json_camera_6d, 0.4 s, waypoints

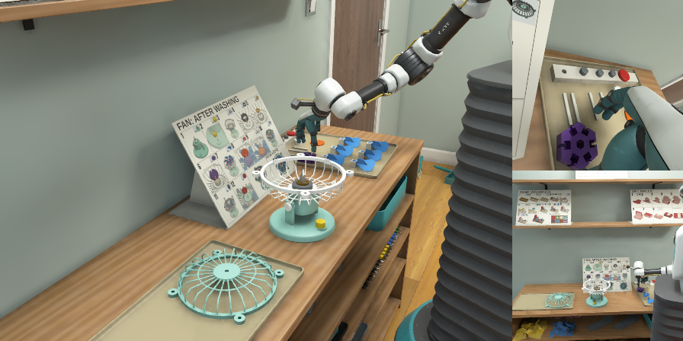R 170 -89 1561, 2 91 41, -36 -37 86, 76, tips 15 2 124, 24 92 125, 6 92 125, -10 40 66, -21 39 60. Base. Camera 627, -2 -91 -41
{"arm": {"position": [0.170, -0.089, 1.561], "rotation": [-0.932, 0.165, -0.321, -0.361, -0.372, 0.855], "gripper": 0.076, "thumb": [0.015, 0.002, 0.124], "index": [0.024, 0.092, 0.125], "middle": [0.006, 0.092, 0.125], "ring": [-0.010, 0.040, 0.066], "little": [-0.021, 0.039, 0.060]}, "base": [0.000, 0.000, 0.000]}

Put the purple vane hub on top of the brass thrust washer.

{"arm": {"position": [0.171, -0.051, 1.577], "rotation": [-0.932, 0.165, -0.321, -0.361, -0.372, 0.855], "gripper": 0.076, "thumb": [0.015, 0.001, 0.124], "index": [0.024, 0.092, 0.125], "middle": [0.006, 0.092, 0.125], "ring": [-0.010, 0.040, 0.067], "little": [-0.021, 0.039, 0.060]}, "base": [0.000, 0.000, 0.000]}
